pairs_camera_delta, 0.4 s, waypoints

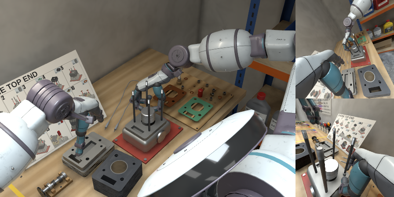R -3 50 1315, -6 94 32, -98 -11 16, 14, tips 24 33 133, 26 79 135, 9 54 91. L -179 105 1032, 1 76 65, -28 63 -73, 119, tips 21 14 152, 30 -130 154, 6 -130 154. Base. Camera 1786, -1 -76 -65

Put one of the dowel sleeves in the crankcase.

R: position x=+0 y=-8 z=-3 grip=-3 thumb thumb_x=+0 thumb_y=+3 thumb_z=+0 index index_x=+0 index_y=+0 index_z=+0 middle middle_x=+0 middle_y=+0 middle_z=+1 | base forward=+0 left=+0 turn_left=+0.0
